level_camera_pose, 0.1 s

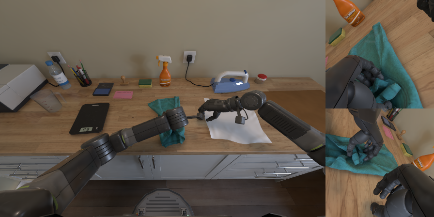R 214 492 377, -12 99 7, -86 -14 49, 14, tips 15 32 124, 21 61 126, 4 62 126, -13 62 122, -28 64 109. L 56 546 375, 0 100 0, 9 0 -100, 40, tips 15 -18 124, 21 -75 126, 4 -73 125, -12 -76 122, -28 -78 109. Base. Head 0 48. Camera 1480, 0 74 67, 100 0 0
R554623344488599507414486549014t500500500i500500500m500500500r500500500l500500500 L514637344500600500509500400040t500500500i500500500m500500500r500500500l500500500 B500500500 E500500

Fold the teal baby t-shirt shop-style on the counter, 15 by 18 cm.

Rm500499500 L514637344500600500509500400033t500496500i500505500m500505500r500506500l500506500 E499499
